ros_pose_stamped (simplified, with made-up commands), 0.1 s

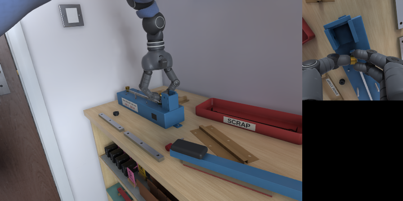R 715 -26 85, 0 0 -100, -89 45 0, 4, tips 0 -15 159, 15 10 160, -15 12 160. Camera 263 -570 339, 56 75 -35, 77 -62 -10
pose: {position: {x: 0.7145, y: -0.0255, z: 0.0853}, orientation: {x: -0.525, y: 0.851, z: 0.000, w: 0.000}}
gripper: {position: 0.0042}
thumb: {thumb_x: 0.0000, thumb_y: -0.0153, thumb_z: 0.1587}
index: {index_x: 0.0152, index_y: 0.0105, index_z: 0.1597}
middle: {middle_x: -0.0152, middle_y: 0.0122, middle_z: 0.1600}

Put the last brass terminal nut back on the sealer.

pose: {position: {x: 0.7137, y: -0.0255, z: 0.0781}, orientation: {x: -0.525, y: 0.851, z: 0.000, w: 0.000}}
gripper: {position: 0.0000}
thumb: {thumb_x: 0.0000, thumb_y: -0.0120, thumb_z: 0.1572}
index: {index_x: 0.0152, index_y: 0.0083, index_z: 0.1588}
middle: {middle_x: -0.0152, middle_y: 0.0094, middle_z: 0.1590}
